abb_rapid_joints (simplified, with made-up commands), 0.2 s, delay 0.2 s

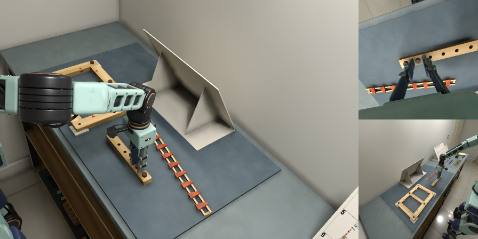R joints 70 66 60 109 106 -56 -153, 451 -204 52, 1 0 -100, 1 100 0, 28. Torso joints 456. Base. Camera 11 -841 974, 50 54 -68, 79 -61 10
MoveAbsJ [70.4,66.1,60.0,108.7,106.4,-55.5,-152.9], v10, fine, tool0;
g_MoveTo 28.2;
Set_torso [455.7];
Set_base [0.0,0.0,0.0];

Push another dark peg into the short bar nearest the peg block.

MoveAbsJ [70.0,66.0,59.9,108.5,106.4,-55.9,-152.6], v10, fine, tool0;
g_MoveTo 10.2;
